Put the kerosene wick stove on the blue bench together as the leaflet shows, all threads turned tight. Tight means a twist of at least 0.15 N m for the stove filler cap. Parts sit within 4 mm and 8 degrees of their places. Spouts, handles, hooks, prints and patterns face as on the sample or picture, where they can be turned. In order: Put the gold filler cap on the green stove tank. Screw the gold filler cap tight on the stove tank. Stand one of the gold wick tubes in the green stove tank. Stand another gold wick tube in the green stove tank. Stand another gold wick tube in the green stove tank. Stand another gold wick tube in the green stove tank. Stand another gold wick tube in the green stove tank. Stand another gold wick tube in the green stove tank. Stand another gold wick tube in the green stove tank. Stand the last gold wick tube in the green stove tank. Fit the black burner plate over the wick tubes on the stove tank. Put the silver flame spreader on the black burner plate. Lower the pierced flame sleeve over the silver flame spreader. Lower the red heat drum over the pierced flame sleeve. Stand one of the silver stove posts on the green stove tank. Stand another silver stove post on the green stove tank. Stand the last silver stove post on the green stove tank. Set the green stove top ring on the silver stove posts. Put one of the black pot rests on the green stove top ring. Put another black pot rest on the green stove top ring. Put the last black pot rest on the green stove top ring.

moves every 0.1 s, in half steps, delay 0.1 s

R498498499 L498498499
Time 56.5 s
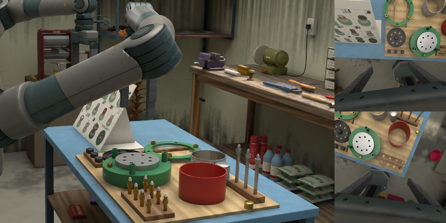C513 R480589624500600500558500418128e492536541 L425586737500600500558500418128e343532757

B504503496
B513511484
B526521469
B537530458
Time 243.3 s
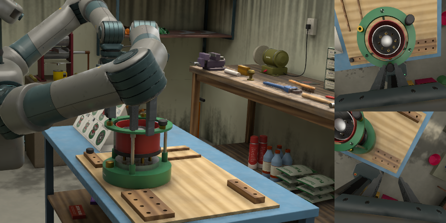C513 R485601611500600500566500425061e485548528 L456606677500600500541500409028e420522752

hold
hold
L495498503
hold
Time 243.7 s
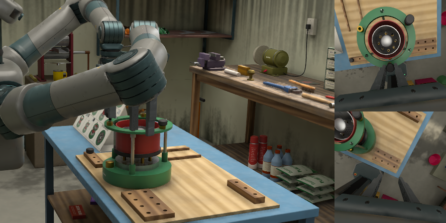C513 R485601611500600500566500425061e485548528 L456606677500600500541500409028e420522752

hold
hold
L498500501
L498502501
L497506503
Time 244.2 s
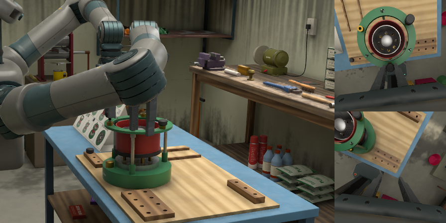C513 R485601611500600500566500425061e485548528 L456606677500600500541500409028e420522752

L497508503
L498510501
L498510501
L496510501
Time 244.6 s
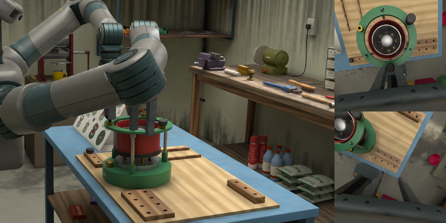C513 R485601611500600500566500425061e485548528 L456608677500600500541500409028e420523752

L496510501
L496510501
hold
hold
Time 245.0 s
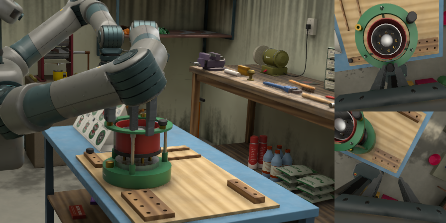C513 R485601611500600500566500425061e485548528 L456610677500600500541500409028e421524752

hold
L498498501500500500510
hold
hold
L498492501
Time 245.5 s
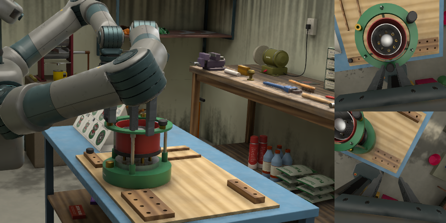C513 R485601611500600500566500425061e485548528 L456610677500600500541500409038e421524752

L498470501
L497446505
L491432518e468476510
L482434537
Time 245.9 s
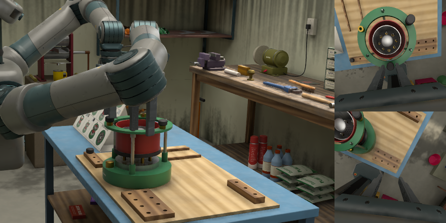C513 R485601611500600500566500425061e485548528 L456603678500600500541500409038e418522753

L470462565
L462500589
L458538605e439540587
L457562608500500500504e439550589
